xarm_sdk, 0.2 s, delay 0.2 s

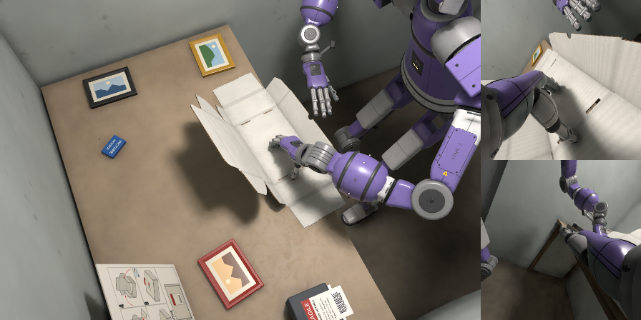R 248 -127 795, 12 41 -91, 25 87 42, 28, tips 56 104 74, 26 141 100, 5 154 102, -20 143 100. L 451 29 815, 27 -3 -96, 6 100 -2, 96, tips 16 11 123, 22 -106 124, 4 -106 125, -13 -107 122. Base. Camera 835 549 2092, -18 -41 -90, -91 41 0
right.set_servo_cartesian([247.6, -127.3, 795.2, 155.0, -0.2, 163.8])
right.set_gripper_position(252)
right.move_thumb(55.9, 103.7, 74.3)
right.move_index(26.3, 140.8, 100.5)
right.move_middle(4.6, 153.6, 101.7)
right.move_ring(-19.5, 142.8, 99.7)
left.set_servo_cartesian([450.8, 28.7, 814.6, -179.1, 15.7, 176.9])
left.set_gripper_position(850)
left.move_thumb(15.7, 11.2, 122.7)
left.move_index(21.7, -106.5, 123.6)
left.move_middle(3.7, -106.2, 125.3)
left.move_ring(-12.5, -106.9, 121.5)
base.move(0.0, 0.0, 0.0)

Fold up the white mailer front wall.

right.set_servo_cartesian([227.0, -205.7, 803.2, 159.9, 1.1, 163.0])
right.move_thumb(55.9, 103.6, 74.3)
right.move_index(26.4, 143.0, 97.3)
right.move_middle(4.7, 153.7, 101.6)
right.move_ring(-17.8, 144.4, 97.8)
left.set_servo_cartesian([447.9, 29.1, 808.7, -178.4, 15.1, 177.6])
left.move_thumb(21.8, 8.8, 122.6)
left.move_index(21.8, -105.4, 123.9)
left.move_middle(4.3, -105.8, 124.9)
